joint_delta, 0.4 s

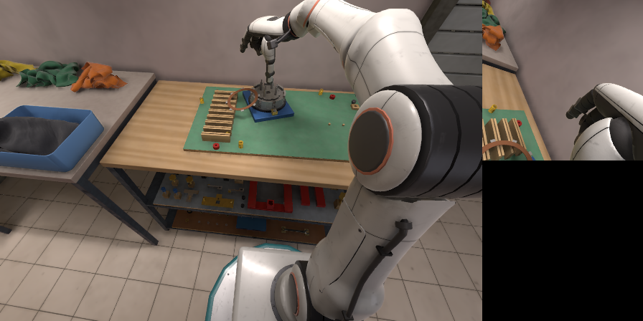R joints -4 9 86 31 49 -76, 727 176 986, 32 15 -94, 68 65 34, 99, tips 21 -15 175, 21 149 176, 9 61 106, -14 57 93, -30 55 85. Torso joints 253. Base. Head 5 52. Camera 16 164 1313, 62 6 -78, 9 -100 0

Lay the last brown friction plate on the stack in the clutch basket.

R486552443404546647499t500501500i500500500m500500500r500500500l500500501 B500500500
